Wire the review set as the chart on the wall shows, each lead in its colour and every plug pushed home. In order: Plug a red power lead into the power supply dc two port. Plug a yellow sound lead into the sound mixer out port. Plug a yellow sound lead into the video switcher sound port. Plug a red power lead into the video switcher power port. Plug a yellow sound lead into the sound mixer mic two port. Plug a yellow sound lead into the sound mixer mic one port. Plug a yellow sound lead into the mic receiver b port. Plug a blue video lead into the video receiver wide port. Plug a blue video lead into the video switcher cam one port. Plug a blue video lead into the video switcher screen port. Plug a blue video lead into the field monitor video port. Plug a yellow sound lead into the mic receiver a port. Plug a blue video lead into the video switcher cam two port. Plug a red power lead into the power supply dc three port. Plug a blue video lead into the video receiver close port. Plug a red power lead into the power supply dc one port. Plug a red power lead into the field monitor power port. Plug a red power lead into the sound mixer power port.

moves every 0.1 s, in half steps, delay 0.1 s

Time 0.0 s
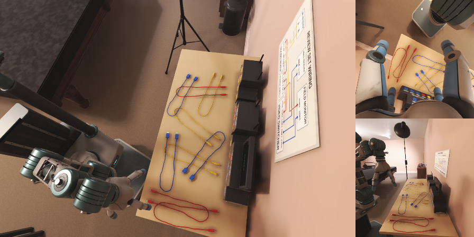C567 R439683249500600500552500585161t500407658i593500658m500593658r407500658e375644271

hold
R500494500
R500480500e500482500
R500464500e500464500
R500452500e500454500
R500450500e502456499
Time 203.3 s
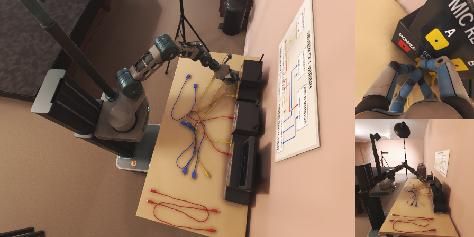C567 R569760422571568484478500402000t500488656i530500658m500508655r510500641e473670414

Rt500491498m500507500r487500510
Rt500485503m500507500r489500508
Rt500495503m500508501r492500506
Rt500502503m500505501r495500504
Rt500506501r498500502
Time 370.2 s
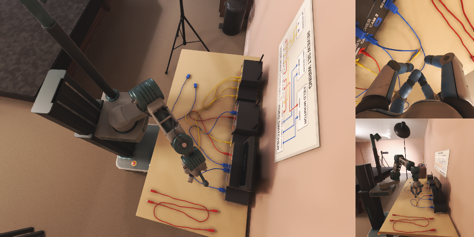C567 R502735280501600502404501527014t500484658i545500658m500516658r507500643e461643333

R501550504498494491500
R498558506497494489500
R498558508497494489500
R498544506
R499528504499498496500e499512498
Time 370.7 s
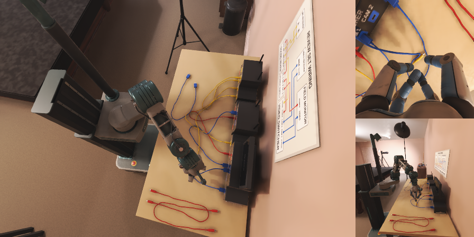C567 R502749282509600500403509522014t500484658i545500658m500516658r507500643e461645331

R499514502e498510501
R500504500499500498500
hold
R500500500
hold
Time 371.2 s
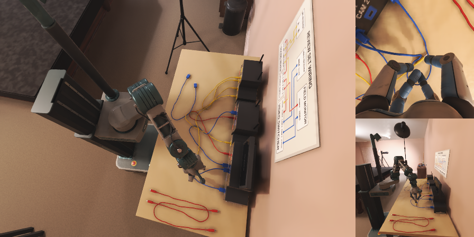C567 R502751282511599500403511521014t500484658i545500658m500516658r507500643e461646331

hold
hold
hold
R498514499500498500500
R499530498
R499536498500498500500
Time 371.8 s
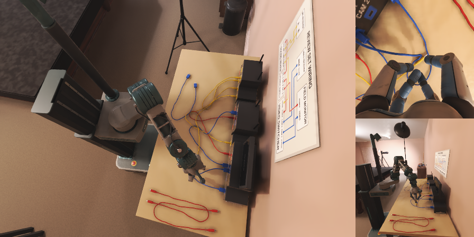C567 R501753282511599500403511521014t500484658i545500658m500516658r507500643e461647330

R500534500500498500500
R500528500
R500522500
R499514498
R499510498
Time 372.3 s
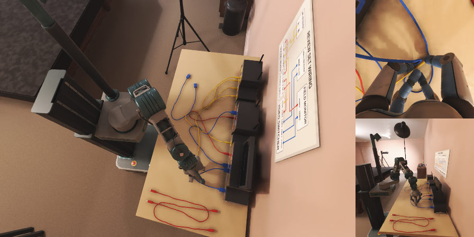C567 R501761282511599500403511520014t500484658i545500658m500516658r507500643e463650327

R499508498
R500506500i501500499
R500504500
hold
hold
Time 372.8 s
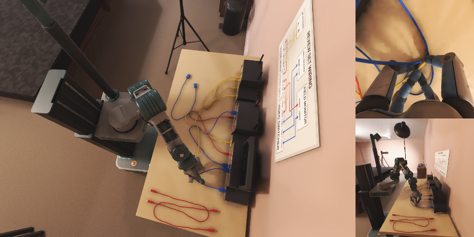C567 R501762281511599500403511520014t500484658i546500657m500516658r507500643e463651327

Ri500500501
hold
R500502500i498500501
Ri498500501
hold
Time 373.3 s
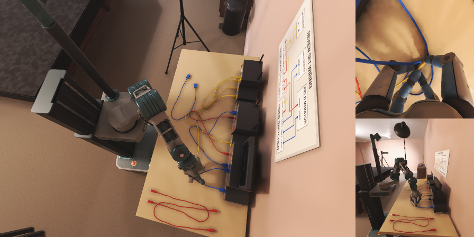C567 R501762281511599500403511520014t500484658i545500657m500516658r507500643e463651327

hold
R501504502502498501500i500500501
Ri501500500
Ri502500500
Ri502500499
Ri502500499
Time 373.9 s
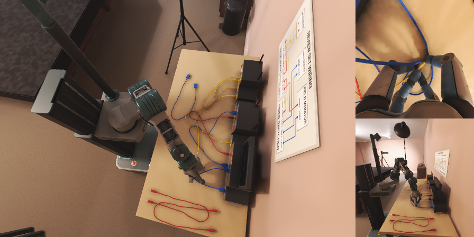C567 R501762281510599499402510519014t500484658i545500658m500516658r507500643e463651327

hold
R500504500
Rt500505500i501500501m500496500
Ri499500501
Rt500506500i497500501
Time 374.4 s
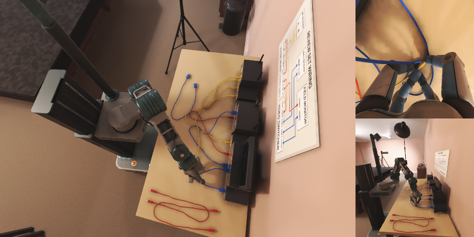C567 R501762281510599500402510519009t500486658i545500657m500514658r507500643e463651327

Ri497500501
Ri497500501
Rt500503498i498500501m500498500
Rt500504497
Rt500505497i499500501
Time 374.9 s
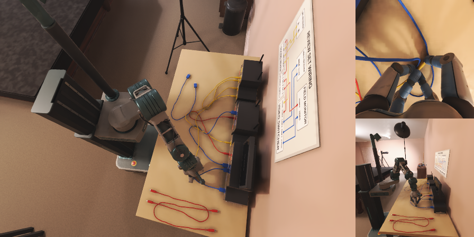C567 R501762281510599499402510519005t500490658i544500658m500513658r507500643e463651327

Rt500505497i500500501m500497499
Rt500506497i501500500
Ri502500499
hold
Rt500500501i501500500
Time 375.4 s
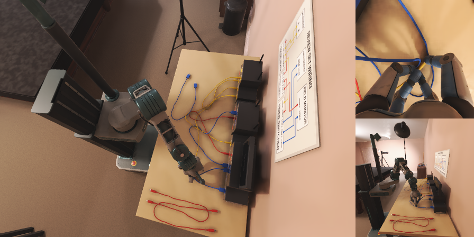C567 R501762281510599499402510519003t500490657i545500657m500513658r508500643e463651327

hold
R501498502
R502492501t500502499i501500501
R500478500t500503498
R500468500t500505497
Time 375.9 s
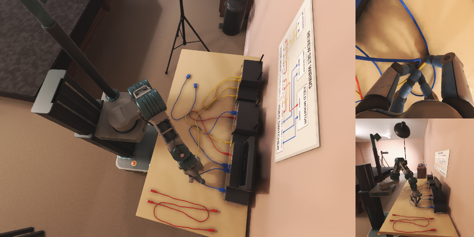C567 R501761281510599500402510519004t500489658i546500658m500512658r507500643e463650327

R500468500t500505496
R500474500
R501484498t500501500
Rt500500501
R500500500
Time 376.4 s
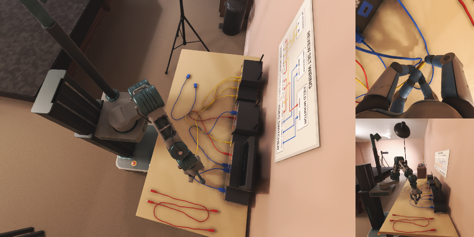C567 R501754281511599500402510519004t500490658i546500658m500513659r508500643e461647329

Rt500502500
Rt500504499i494500500
Rt500505498i495500500m500497499
Rt500505497i495500500
Ri495500500
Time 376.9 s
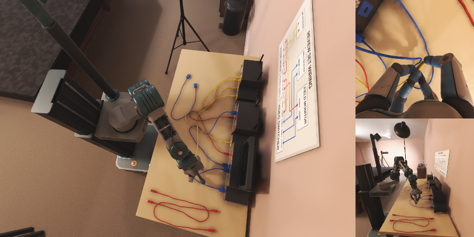C567 R501755281511599500402510519004t500490658i542500658m500513659r507500643e462647329

Rt500505496i496500501
Ri496500501
Ri496500501
hold
hold
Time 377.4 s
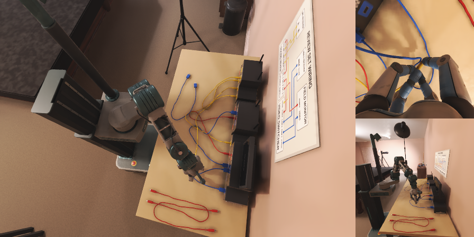C567 R501755281511599500402510519003t500491657i537500659m500513659r508500642e462647329

hold
R494490505499498504500
R486478513500496506500
R482464526500488508500
R480456540499480512500
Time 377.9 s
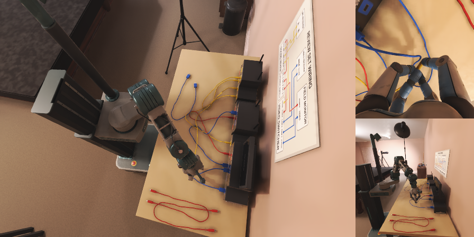C567 R499751283508600500402508517003t500491657i536500659m500513659r508500642e460645333

R486450561499470512500
R496448578499460510500
R511454593500452506500
R522462602501446504500
R529468606499442502500
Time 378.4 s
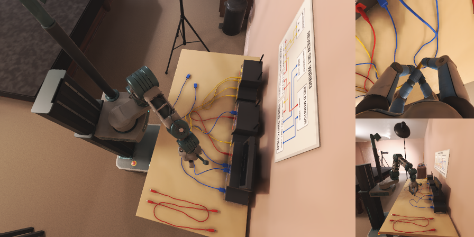C567 R498739302500600500401500483003t500491657i536500659m500513659r508500642e455638350

R531470607500442500500
R529476608501444498500
R531482609499448496500e474496559
R531488609500450494500
R530490611498452493500
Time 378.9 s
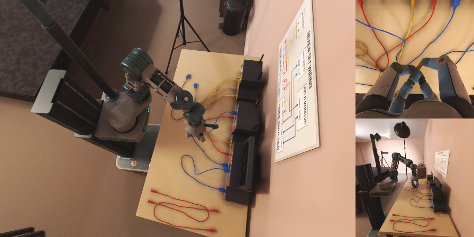C567 R506733330502600499422501437003t500491657i536500659m500513659r508500642e449635366

R533494610498452491500
R532496611496452491500
R530494611495452490500
R530494611494454492500
R531496609495456490500
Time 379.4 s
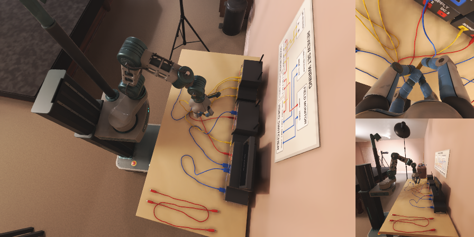C567 R515731359511599498457503410003t500491657i536500659m500513659r508500642e445635378

R533496610495460490500
R533496610495466488500
R533498610496472486500
R535500608497482482500
R535498608497490480500e495516546
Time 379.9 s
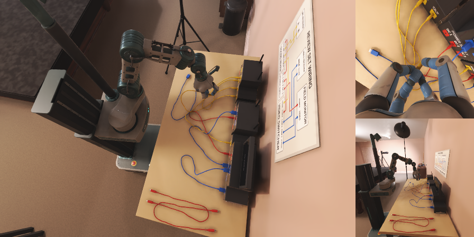C567 R524730388521598497487500401003t500491657i536500659m500513659r508500642e445636387

R535500610498492479500
R535500608498494479500
R538502605500496479500
R539502601500498479500
R545504590498500479500
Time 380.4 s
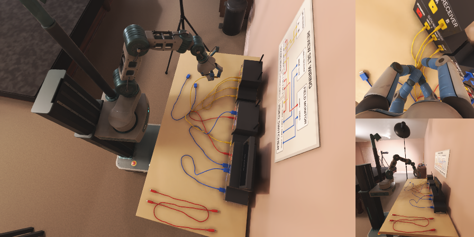C567 R534731417538592498493500400003t500491657i536500659m500513659r508500642e447642400

R556508573497506476500
R567514549497512476500
R573516529496516478500
R575522514497516480500
R570530504499514483500
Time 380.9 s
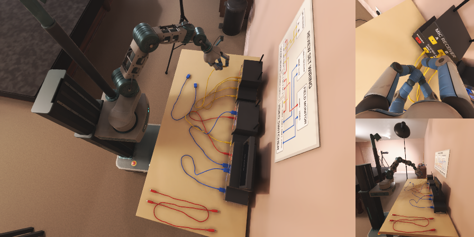C567 R550733432554583490484499401003t500491657i536500659m500513659r508500642e457653412

R557534496500510487500
R543532494500506492500
R529526494
R517516492
R507508496
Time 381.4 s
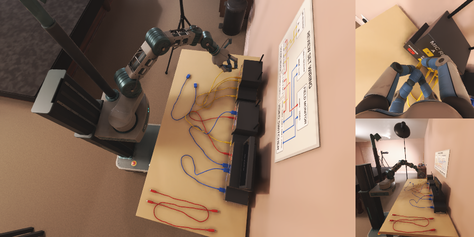C567 R563741431560579486478500402003t500491657i536500659m500513659r508500642e465661414

hold
hold
hold
Rt500500501i495500498
Rt500499502
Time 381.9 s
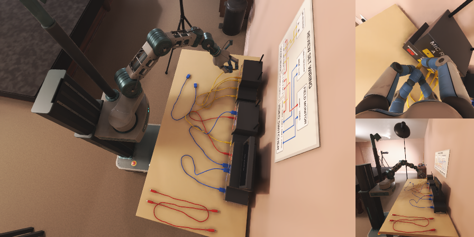C567 R563742431560579487478500402004t500490657i535500659m500513659r508500642e465661414

hold
Rt500501500
Rt500503499
Rt500504497m500497499
hold
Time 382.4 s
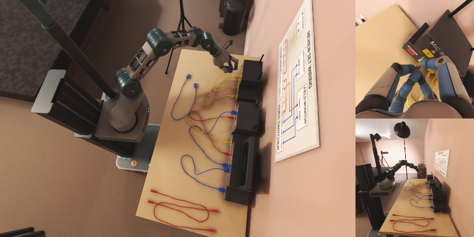C567 R563742431560579487478500402004t500490658i531500658m500512659r507500643e465661414

hold
Rt500501500
hold
Rt500502499
Rt500504498
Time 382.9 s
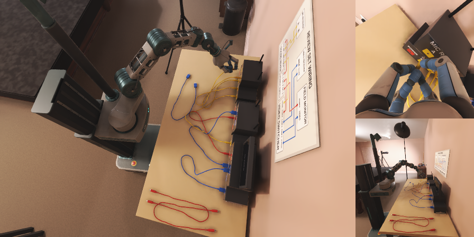C567 R563742431560579487478500402004t500489658i531500658m500512659r507500643e465661414

Rt500505497
Rt500505497
hold
hold
R504498499500504500500
